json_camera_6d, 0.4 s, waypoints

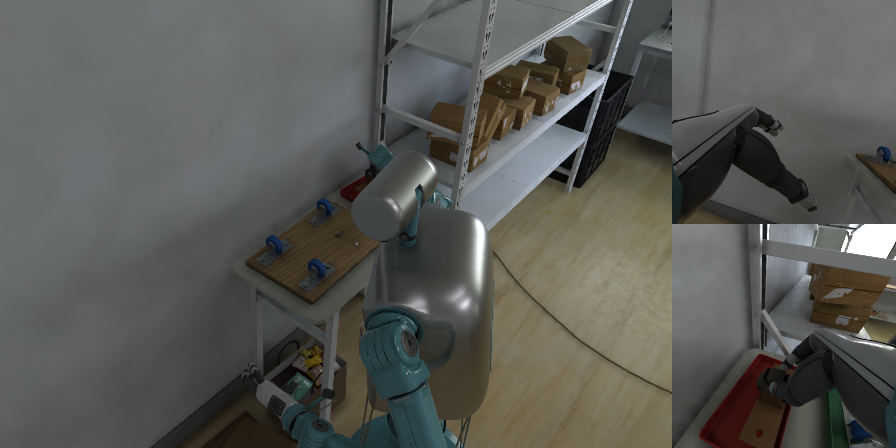R 143 -205 2149, -38 42 82, 71 -43 55, 6, tips 15 33 123, 16 63 124, 7 45 62. L -156 374 1374, -12 -19 98, 91 37 18, 96, tips 15 12 123, 21 -106 124, 4 -106 125. Base. Camera 1316, 0 -78 -63
{"right": {"position": [0.143, -0.205, 2.149], "rotation": [-0.587, -0.798, 0.138, 0.714, -0.430, 0.553], "gripper": 0.006, "thumb": [0.015, 0.033, 0.123], "index": [0.016, 0.063, 0.124], "middle": [0.007, 0.045, 0.062]}, "left": {"position": [-0.156, 0.374, 1.374], "rotation": [0.392, -0.911, -0.127, 0.912, 0.368, 0.181], "gripper": 0.096, "thumb": [0.015, 0.012, 0.123], "index": [0.021, -0.106, 0.124], "middle": [0.004, -0.106, 0.125]}, "base": [0.000, 0.000, 0.000]}

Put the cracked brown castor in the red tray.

{"right": {"position": [0.145, -0.210, 2.161], "rotation": [-0.584, -0.801, 0.132, 0.717, -0.433, 0.547], "gripper": 0.000, "thumb": [0.020, 0.069, 0.105], "index": [0.023, 0.027, 0.105], "middle": [0.006, 0.044, 0.063]}, "left": {"position": [-0.156, 0.374, 1.374], "rotation": [0.393, -0.911, -0.128, 0.912, 0.368, 0.181], "gripper": 0.096, "thumb": [0.015, 0.012, 0.123], "index": [0.021, -0.106, 0.124], "middle": [0.004, -0.106, 0.125]}, "base": [0.000, 0.001, 0.000]}
